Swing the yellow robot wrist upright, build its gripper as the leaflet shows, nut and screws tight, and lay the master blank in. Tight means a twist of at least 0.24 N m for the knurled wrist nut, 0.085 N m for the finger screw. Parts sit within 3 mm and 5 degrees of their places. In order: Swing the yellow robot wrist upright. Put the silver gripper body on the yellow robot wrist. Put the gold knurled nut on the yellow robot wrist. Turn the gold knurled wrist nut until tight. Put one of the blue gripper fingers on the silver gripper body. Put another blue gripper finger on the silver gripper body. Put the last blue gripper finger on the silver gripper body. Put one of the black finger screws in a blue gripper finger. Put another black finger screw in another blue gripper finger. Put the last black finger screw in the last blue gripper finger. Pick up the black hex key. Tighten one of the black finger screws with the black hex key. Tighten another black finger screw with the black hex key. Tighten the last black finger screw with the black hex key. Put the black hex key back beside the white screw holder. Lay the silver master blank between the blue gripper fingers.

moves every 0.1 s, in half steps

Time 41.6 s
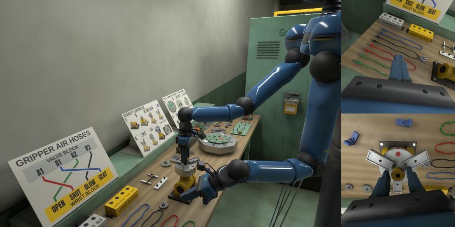C517 R513640507499600500482499402041e590579530 L505639431420557517521500598000e627614446

R500500500502384501500
R500500500502384501500
R500498500503382499500
R500498500501382498500
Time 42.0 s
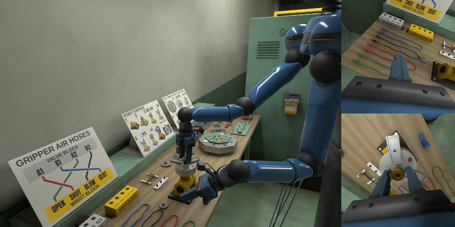C517 R513640507499600500565500424041e590579530 L505639431420557517521500598000e627614446

R500500500500384500500
R502500501500384500500
R502500501502384501500
R500500500502384501500
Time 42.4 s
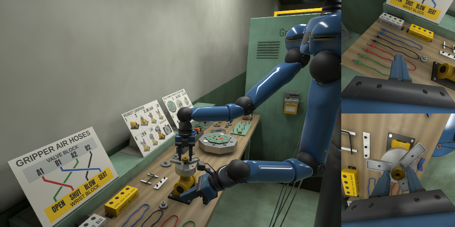C517 R512640507500600500600500502041e589578530 L505639431420557517521500598000e627614446

R500500500500382500500
R500498500500384500500
R500500500502384501500
R500500500502382501500
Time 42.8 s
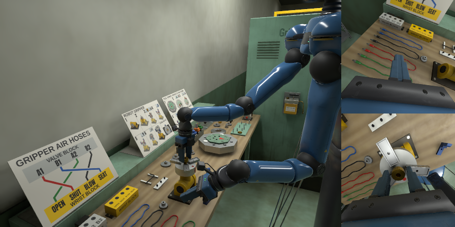C517 R512640507500600500562500578041e589578530 L505639431420557517521500598000e627614446

R502500501500382500500
R502498501500406500460
R500500500500452500500
hold
